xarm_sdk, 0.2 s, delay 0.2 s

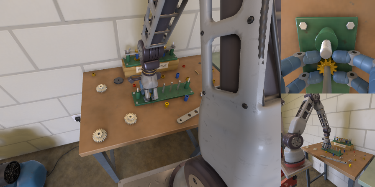R 709 23 8, 0 0 -100, 100 1 0, 16, tips 19 -17 130, 18 14 129, -18 15 129, -18 -16 129. Base. Head -15 48. Camera 300 169 497, 65 -18 -74, -26 -97 0
arm.set_servo_cartesian([708.6, 22.5, 8.2, 179.9, 0.2, 90.7])
arm.set_gripper_position(106)
arm.move_thumb(18.5, -17.4, 129.5)
arm.move_index(18.4, 14.4, 128.6)
arm.move_middle(-18.4, 14.8, 128.5)
arm.move_ring(-18.4, -15.8, 129.3)
base.move(0.0, 0.0, 0.0)
head.move(-15.2, 47.5)

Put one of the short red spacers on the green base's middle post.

arm.set_servo_cartesian([711.9, 23.3, 35.7, 180.0, 0.2, 96.7])
arm.set_gripper_position(284)
arm.move_thumb(18.5, -29.7, 130.2)
arm.move_index(18.4, 28.1, 130.4)
arm.move_middle(-18.4, 28.3, 130.3)
arm.move_ring(-18.4, -28.5, 130.9)
base.move(0.0, 0.1, 0.0)
